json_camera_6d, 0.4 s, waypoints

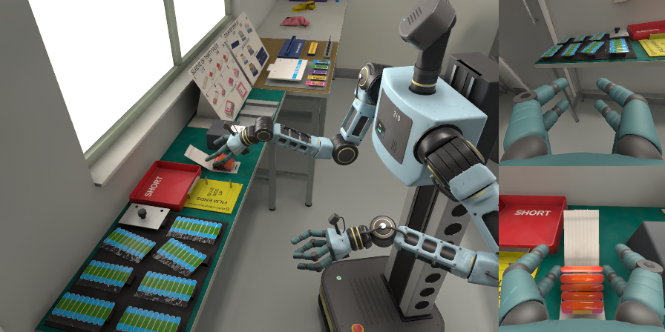R -125 -46 1428, -80 37 48, 20 -60 78, 92, tips 19 -54 131, 19 54 131, -19 39 132, -19 -39 132. L 133 231 1016, -94 29 17, 2 -45 89, 40, tips 19 28 131, 19 -28 131, -19 -28 131, -19 28 131. Base. Camera 1675, -3 -80 -60
{"right": {"position": [-0.125, -0.046, 1.428], "rotation": [-0.574, -0.713, -0.403, 0.195, -0.597, 0.778], "gripper": 0.092, "thumb": [0.019, -0.054, 0.131], "index": [0.019, 0.054, 0.131], "middle": [-0.019, 0.039, 0.132], "ring": [-0.019, -0.039, 0.132]}, "left": {"position": [0.133, 0.231, 1.016], "rotation": [-0.334, -0.843, -0.421, 0.023, -0.454, 0.891], "gripper": 0.040, "thumb": [0.019, 0.028, 0.131], "index": [0.019, -0.028, 0.131], "middle": [-0.019, -0.028, 0.131], "ring": [-0.019, 0.028, 0.131]}, "base": [0.000, 0.000, 0.000]}

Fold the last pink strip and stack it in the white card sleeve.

{"right": {"position": [-0.130, -0.030, 1.441], "rotation": [-0.589, -0.706, -0.394, 0.195, -0.596, 0.779], "gripper": 0.093, "thumb": [0.019, -0.054, 0.131], "index": [0.019, 0.054, 0.131], "middle": [-0.019, 0.034, 0.132], "ring": [-0.019, -0.034, 0.132]}, "left": {"position": [0.133, 0.231, 1.016], "rotation": [-0.332, -0.844, -0.421, 0.023, -0.453, 0.891], "gripper": 0.040, "thumb": [0.019, 0.029, 0.131], "index": [0.019, -0.028, 0.131], "middle": [-0.019, -0.028, 0.131], "ring": [-0.019, 0.028, 0.131]}, "base": [0.000, 0.000, 0.000]}
